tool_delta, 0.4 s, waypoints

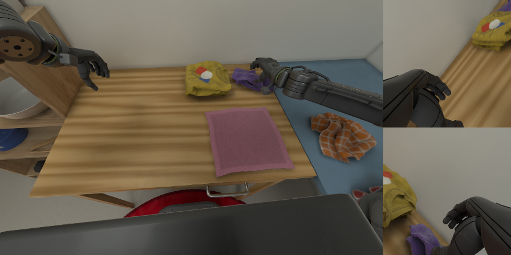R 254 389 506, -14 83 54, -22 -55 80, 40, tips 13 13 104, 17 65 105, 3 66 105, -10 66 102, -23 68 92. L -269 293 352, 0 100 0, -20 0 -98, 44, tips 12 -11 104, 18 -68 106, 3 -68 105, -10 -68 102, -23 -70 92. Base. Head -6 57. Camera 1265, 0 84 54, 100 0 0

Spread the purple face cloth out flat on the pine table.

R505487538473502498501t500500500i500500500r500500500 L500500500500500500501t500500500i500500500m500500500r500500500l500500500 B500500500 E500499
